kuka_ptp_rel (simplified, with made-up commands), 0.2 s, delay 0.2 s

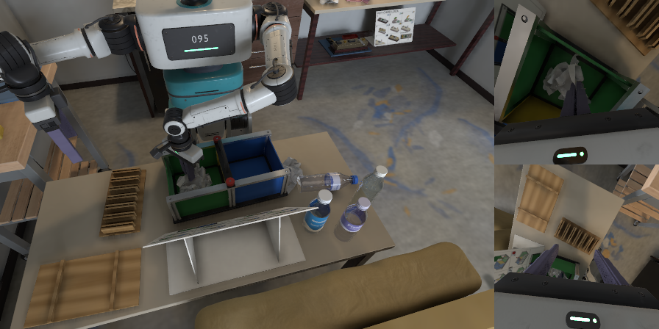R joints 84 74 -56 114 -80 116 -66, 367 -371 1083, 0 0 -100, -95 -30 0, 90. L joints 87 -7 -108 89 -93 72 -129, 342 -101 836, 0 0 -100, -72 -69 0, 2. Torso joints 384. Base. Camera 928 -20 1616, -61 13 -79, 19 98 1

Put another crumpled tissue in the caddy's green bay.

L: PTP_REL {A1 0.00, A2 0.00, A3 0.00, A4 0.00, A5 0.00, A6 -0.01, A7 0.06}
L: GRIP(42.1)
